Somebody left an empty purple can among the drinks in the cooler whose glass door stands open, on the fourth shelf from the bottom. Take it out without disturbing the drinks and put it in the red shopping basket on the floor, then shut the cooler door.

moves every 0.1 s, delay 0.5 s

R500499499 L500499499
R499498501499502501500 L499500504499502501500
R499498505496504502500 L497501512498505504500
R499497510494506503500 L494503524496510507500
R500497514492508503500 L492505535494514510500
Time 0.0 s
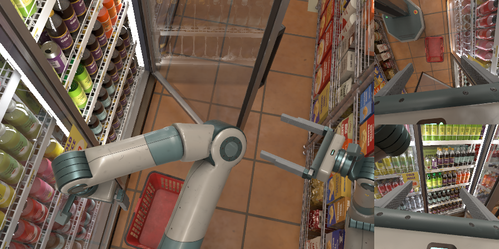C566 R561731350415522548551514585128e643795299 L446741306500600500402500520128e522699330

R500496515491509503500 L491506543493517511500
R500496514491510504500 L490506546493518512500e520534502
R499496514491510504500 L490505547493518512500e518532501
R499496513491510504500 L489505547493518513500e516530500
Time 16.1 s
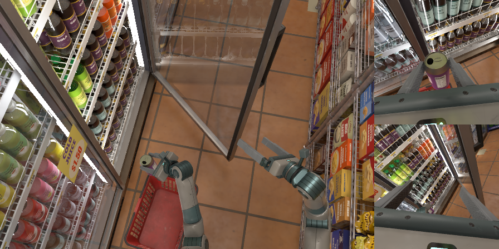C566 R561809374442538572575560529128e629861312 L454914389435566536548500587064e512913293

R500520499e499523501 L500520500e500524503
R500516499e499519502 L500516500e500521504
R500512499e500515501 L499512499e500517502
R500508499 L499508499e500510501
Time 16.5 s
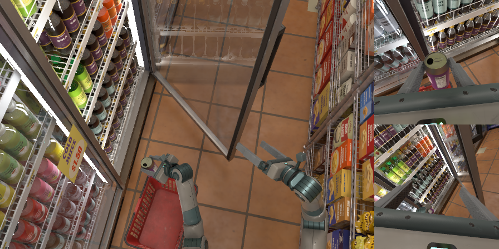C566 R561818374442538572575560529128e629870312 L454923388435566536548500587064e512921293

Le499505500
hold
hold
hold
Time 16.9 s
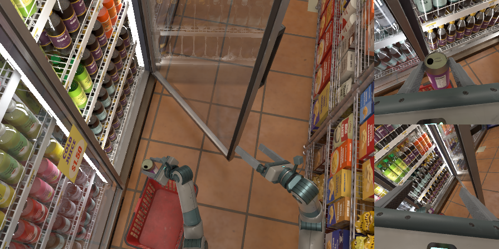C566 R561824374442538572575560529128e629877313 L454929389435566536549500587064e513929293

L503507493500505500500
L507515487500509500500e488518474
L511527477500515500500e474530455
L514534472500519500500e465535443
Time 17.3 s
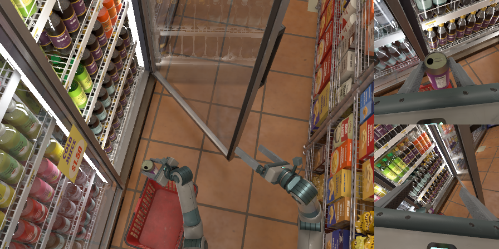C566 R561826374442538572575560529128e629878313 L454930388435566536548500587064e512930294

L516540468499523499500e467534433
L518541466499524499500e472529430
L519544466500524499500e473523427
L518547467500523500500
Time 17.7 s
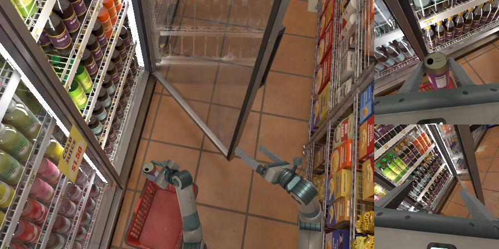C566 R561826374442538572575560529128e629878313 L457936384439566544558500581064e509935286

L516553470500522500500
L514558475500520499500
L510561481500516499500
L507562488500512499500e467501464
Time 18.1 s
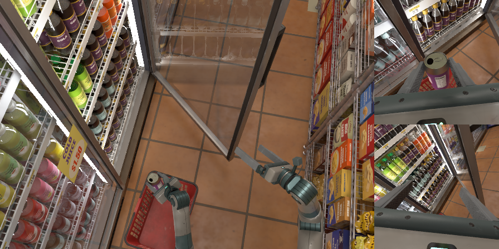C566 R561826374442538572575560529128e629878313 L462949374452567557576500564064e499946262

L503561495500507500500e472500478
L500562500500504500500e480500490
L498561504e491500498
L498561506e498500505
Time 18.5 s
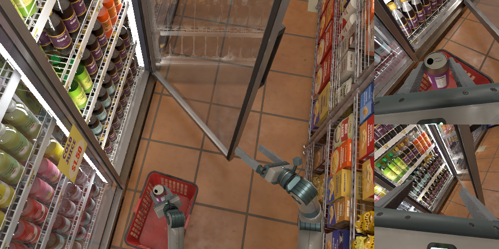C566 R561826374442538572575560529128e629878313 L467968365467567567590500544064e488949239

L497560507e501500510
L497560507e503501514
L497557507e505501517
L497553506e506501518
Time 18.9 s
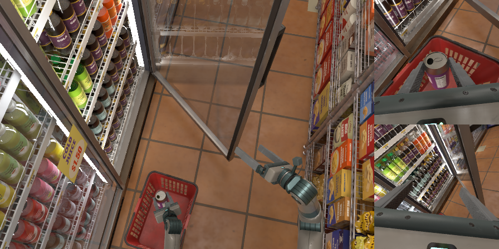C566 R561826374442538572575560529128e629878313 L468993364472567568592500538064e481949233

L498543505e506500517
L499533502e505500514
L500525501e505499511
L501522500e505499510
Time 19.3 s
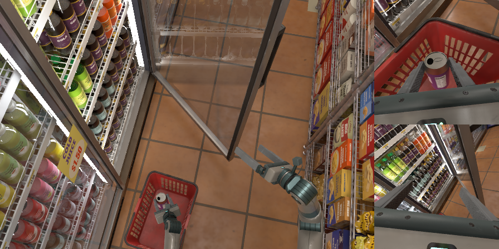C566 R561826374442538572575560529128e629878313 L467999367472567569592500538064e482950237

L500521500e505499510
L500519500e505500510
L500512500e503500507
L500506499499501500525e502500504
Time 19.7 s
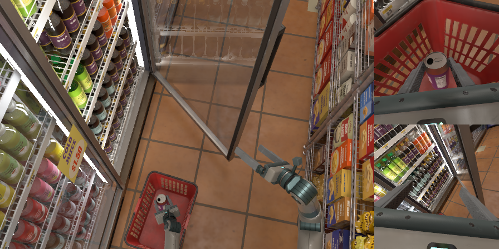C566 R561826374442538572575560529128e629878313 L466999368472567569592500538064e484950242

L500501499e500500502
hold
L500499500500500500500
hold
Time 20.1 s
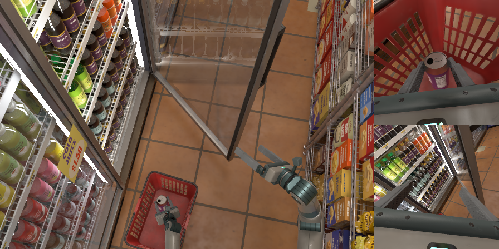C566 R561826374442538572575560529128e629878313 L466999368472567569593500538064e485950245

hold
hold
hold
hold
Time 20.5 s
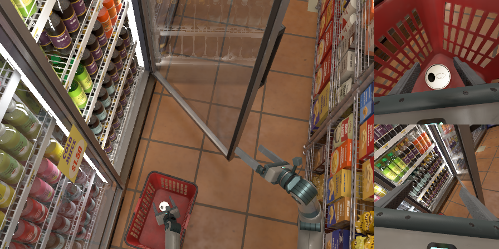C566 R561826374442538572575560529128e629878313 L466999368472568568593500537089e485949246

L500499501
hold
hold
hold
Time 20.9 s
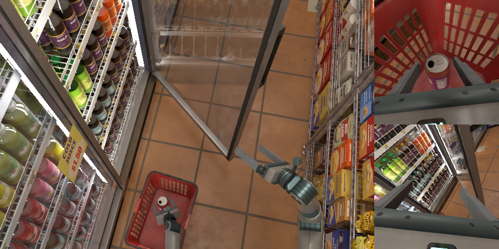C566 R561826374442538572575560529128e629878313 L466999368472568568593500537089e485949246

hold
hold
hold
hold
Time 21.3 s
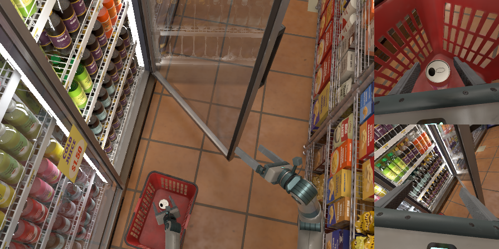C566 R561826374442538572575560529128e629878313 L466999368472568568593500537089e485949246

hold
hold
L500497499
L500487496
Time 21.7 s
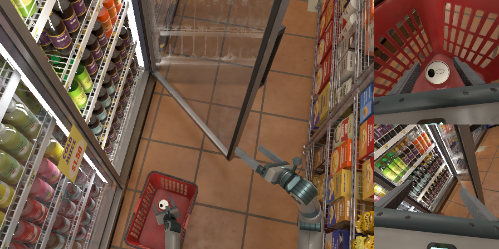C566 R561826374442538572575560529128e629878313 L466999368472568568593500537089e485949246

L502475493
L504458489501499500500
L505445487
L505436487
L505433488
L505432489
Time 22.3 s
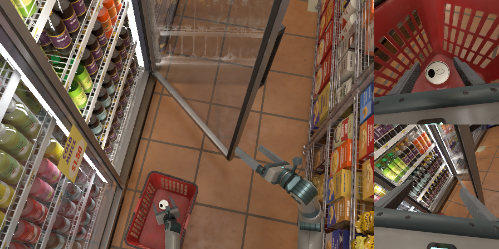C566 R561826374442538572575560529128e629878313 L466999368472568568593500538089e485950243

L505432489
L504431489
L505431491500499500497
L509434496500495499497
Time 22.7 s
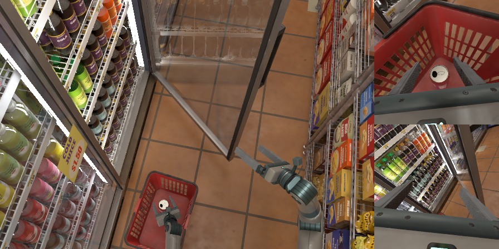C566 R561826374442538572575560529128e629878313 L468999363472567568592500538089e483949233

L514441503499490499497
L520461513498484498500e546498539
L523483522498480498496e540496549
L525503528498477498500e528495555
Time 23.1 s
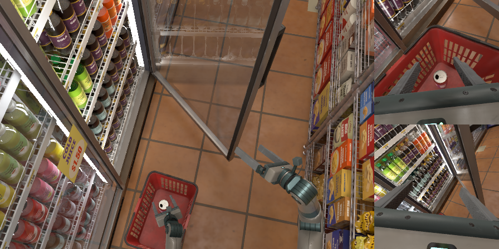C566 R561826374442538572575560529128e629878313 L470985359472567568592500538086e483949229

L525513530498477498496e518494558
L525518531498477497500e513491561
L525519530498477497496e512488563
L525519530497477497500e515483564
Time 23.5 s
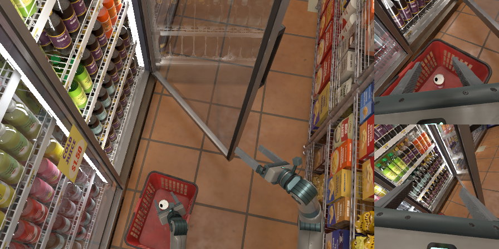C566 R561826374442538572575560529128e629878313 L475970361465569563587499549079e495949240

L525520530497477497493e517479566
L525522530497477497500e522472566
L523525530498477497500e525467565
L515533527498480497500e521466559
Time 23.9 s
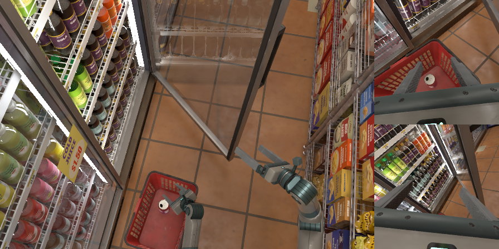C566 R561826374442538572575560529128e629878313 L484976373450572548567498574071e501946260

L506542524499484497500e512467555
L494547517499490498500e499475543
L486546511e491482531
L482541506
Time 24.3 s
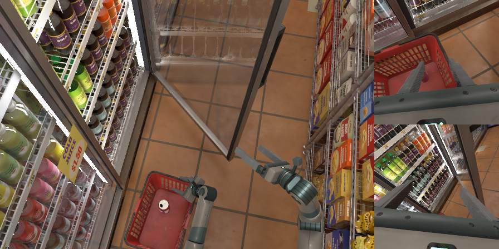C566 R561826374442538572575560529128e629878313 L492983383441574532547499588064e508937283

L483536505500501498500
L486529504
L487524503
L492516502
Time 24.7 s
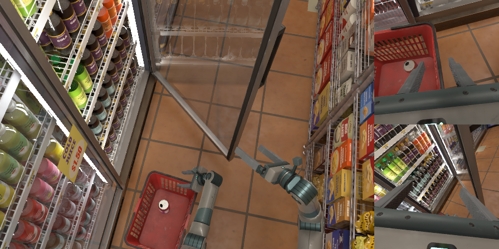C566 R561826374442538572575560529128e629878313 L492999391437576519530500596064e510928299

hold
hold
hold
hold
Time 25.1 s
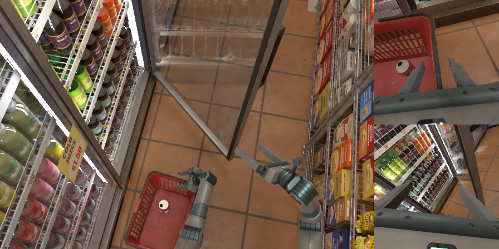C566 R561826374442538572575560529128e629878313 L488999393438576519530500595064e507924305

L499499499500500500460
L499499499500500500460
L500499499500500500460
L500498500500500500475
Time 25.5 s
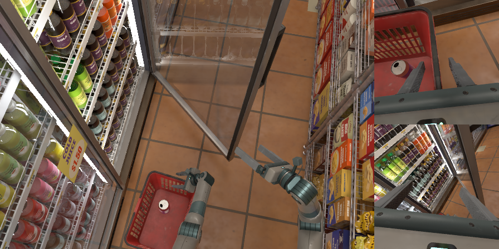C566 R561826374442538572575560529128e629878313 L486999393439577520530500595064e506923307

hold
hold
L499499499
L496499493
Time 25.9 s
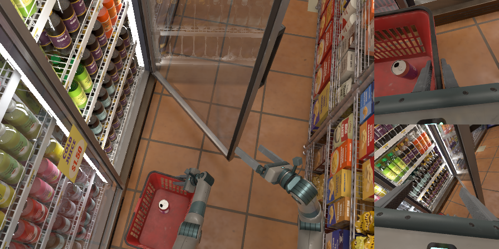C566 R561826374442538572575560529128e629878313 L486999393438577518530501595020e506923307

L492500484
L486501474
L483501468e486540446
L481501464e485538443
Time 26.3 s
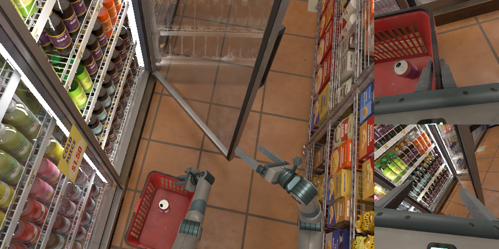C566 R561826374442538572575560529128e629878313 L486999393438577517530503595019e506921309

L481501463e485533445
L482501465e487527449
L484501470e488521457
L487501476
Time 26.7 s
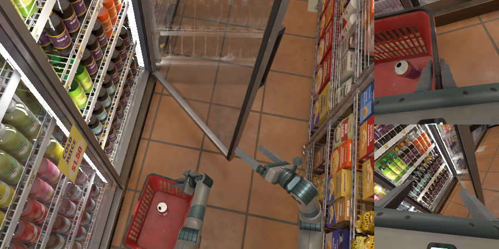C566 R561826374442538572575560529128e629878313 L482999386438577516530504595019e504930297

L491501483
hold
hold
hold
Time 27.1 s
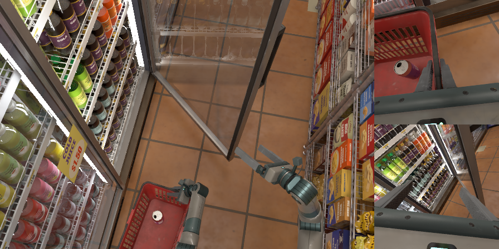C566 R561826374442538572575560529128e629878313 L476999374438577516530504595019e500939282

L500500500505500498540
L500500500505500498540
L500500500505501498540
L500500500503501499510
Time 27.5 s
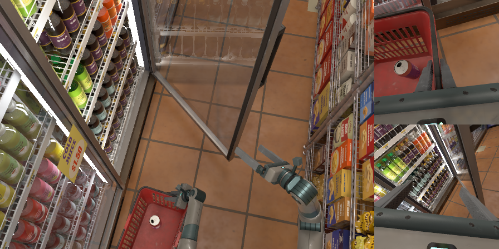C566 R561826374442538572575560529128e629878313 L474999370438577516530504595019e499941278

L501499499
L503490499
L507477498
L512460497
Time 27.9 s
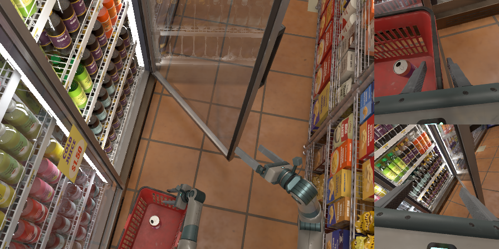C566 R561826374442538572575560529128e629878313 L474999370439577518530501595064e499942276

L516446496500500500495e512500493
L522438498501502501500e512499495
L527437502501505502486e507499499
L535441508503510503500e507498501
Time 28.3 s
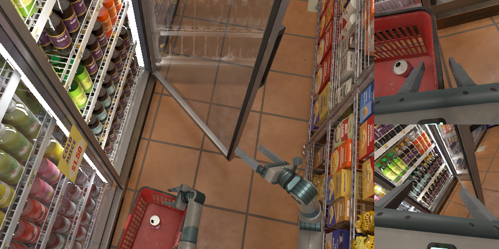C566 R561826374442538572575560529128e629878313 L475999369439577520531500595065e499943274

L542445514504515503488e502498505
L549450519505519503500e503497505
L553452522505521504488e504497507
L554454523505522504500e502496511
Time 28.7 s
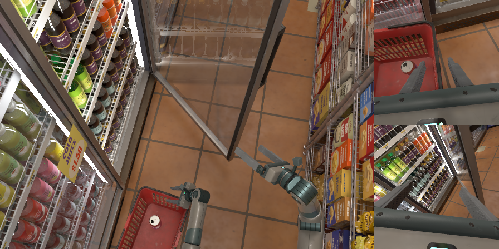C566 R561826374442538572575560529128e629878313 L483988369439576523534499594049e503943271

L555455523505523504491e502495513
L554455523506522504500e504493515
L555456523505521503493e510492515
L555455523505520503500e514490518
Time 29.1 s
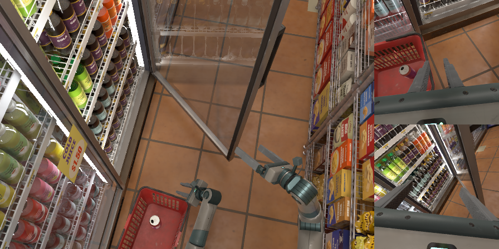C566 R561826374442538572575560529128e629878313 L500971376444572540554496584025e504942273

L555455523505519502491e516488520
L555455523505517502500e517485522
L555456523505516502500e518482524
L555456522504515502500e516479530
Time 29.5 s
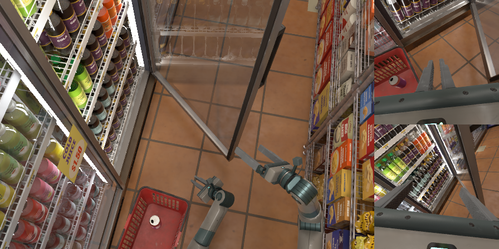C566 R561826374442538572575560529128e629878313 L517957383452567556572494569008e506940277

L554456522503514502500e517477531
R499499499 L554456523503513502500e520475532
L555457523503512502500e520471533
L555457523503512501500e522469532
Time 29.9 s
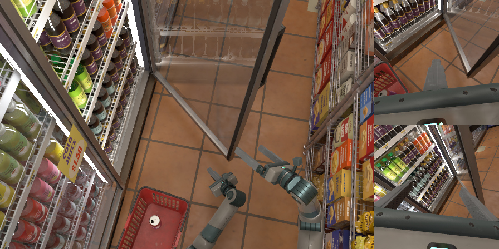C566 R561826374442538572575560529128e629878313 L538940392464562570587493550000e512935285

L554456523503511501500e524466529
L554456522503511501500e528464525
L553456523503510501500e526460527
L550459529502510501500e522456530
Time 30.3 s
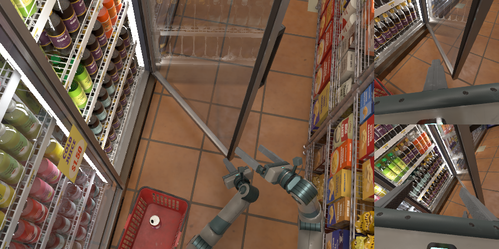C566 R561826374442538572575560529128e629878313 L557925400474558577593494536000e519927295

L545463538502509501500e520452532
L534471547502507500500e517450532
L521480554501505500500
L509489551
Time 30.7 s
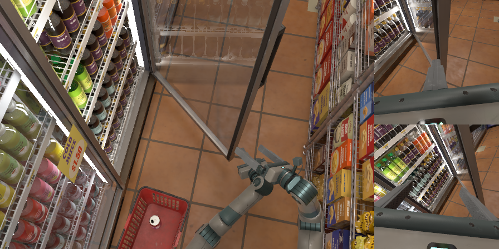C566 R561826374442538572575560529128e629878313 L574913407481556581597495525000e528914305

L502495541
L499498524
L498499512
hold
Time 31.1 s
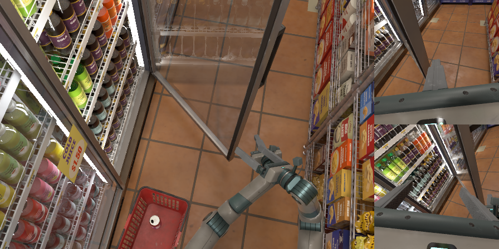C566 R561826374442538572575560529128e629878313 L587902425488554583598497517000e534897316

hold
hold
hold
hold
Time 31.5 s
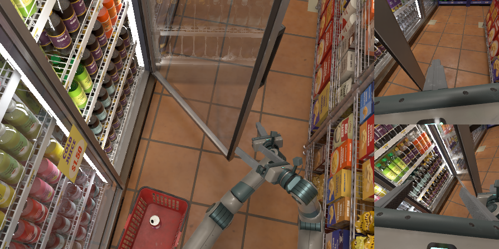C566 R561826374442538572575560529128e629878313 L588901434489554583599496516000e536887321

hold
L498498499
hold
hold
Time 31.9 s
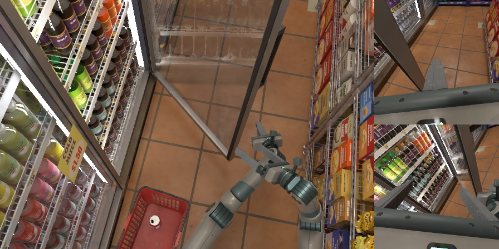C566 R561826374442538572575560529128e629878313 L588901434489554583599496516000e536887321

L499499499
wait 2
L496499510
L493499522
L489498534
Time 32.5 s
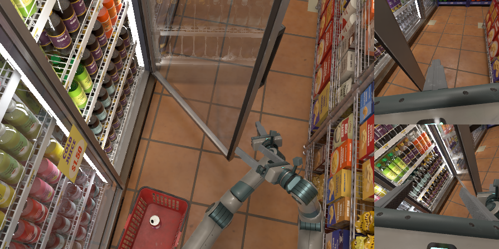C566 R561826374442538572575560529128e629878313 L588901434489554583599496516000e536888321

L487499538
L483498533
L479498523
L476499509e482507508
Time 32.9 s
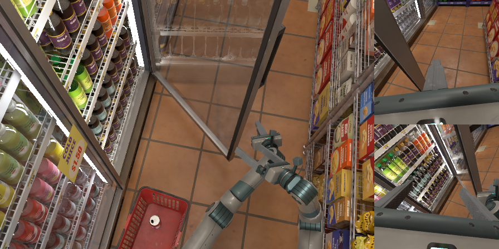C566 R561826374442538572575560529128e629878313 L586901438488554583599496516000e536885322

L473499498501499499500e478524504
L469499488501497500500e475534500
L466499481500495500500
L460499477500494500500
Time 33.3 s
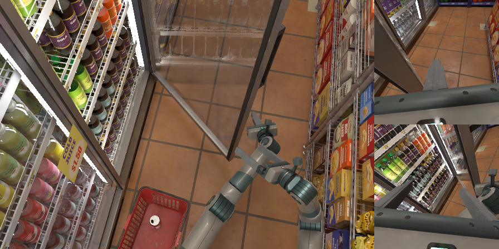C566 R561826374442538572575560529128e629878313 L581901449488554583599496516000e536875327

L458499475500493500500
R499499499500501500500 L454499474500492500500
L450499472499492500500e475532491
L444499470499491500500e477535486
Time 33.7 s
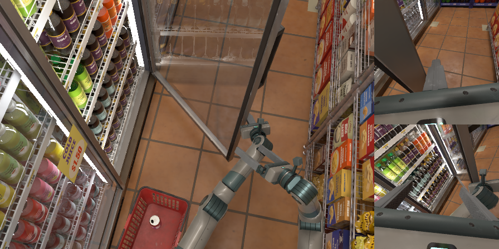C566 R562826374442538572575560529128e629878313 L573901446486554583598496519000e528885327

R499499499 L438499468499491500500e479536482
L434499468499490499500e479534482
L432499470499490499500e482531481
L431499473500490500500e484528481
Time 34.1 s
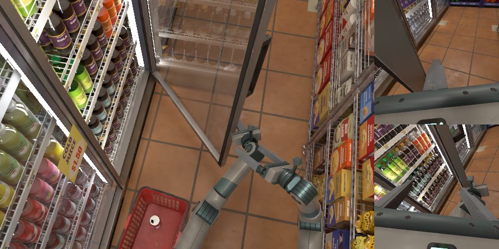C566 R562826374442538572575560528128e629878313 L556901436479554581596496528000e520898324

L431500475499490500500e485524483
L429500477499489500500e489521483
L428499479499489500500e486518486
L428500481499490500500e483516489
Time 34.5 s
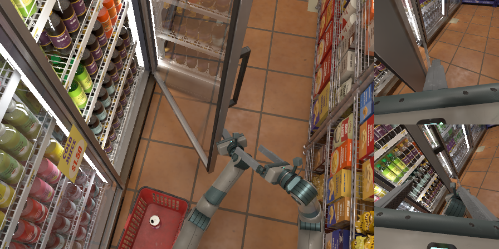C566 R561826374442538572575560528128e629878313 L534901425471555578592495538000e512910318

L429499483500491500500e487513490
L430499485500490500500e486511492
L429499485500490500500e482509495
L428499486499490500500e473507499
